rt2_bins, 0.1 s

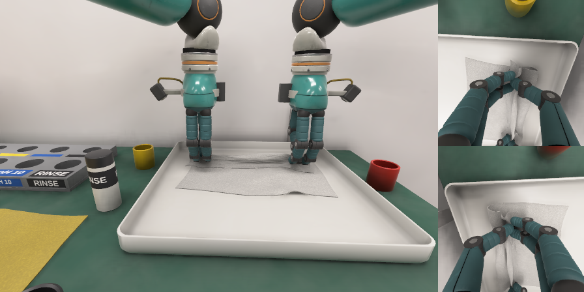R 560 -150 847, 0 -1 -100, -100 3 0, 0, tips 0 -4 142, 12 7 145, -12 4 145. L 563 32 849, 1 0 -100, 100 -5 1, 0, tips 0 7 142, 12 -1 145, -12 -2 144. Base. Head 0 20. Camera 195 0 1001, 94 0 -34, 0 -100 0

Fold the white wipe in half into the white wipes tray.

0 128 128 129 128 131 127 255 128 128 128 128 128 128 128 128 128 128 128 129 128 131 128 255 128 128 128 128 128 128 128 128 128 128 128 128 128 128
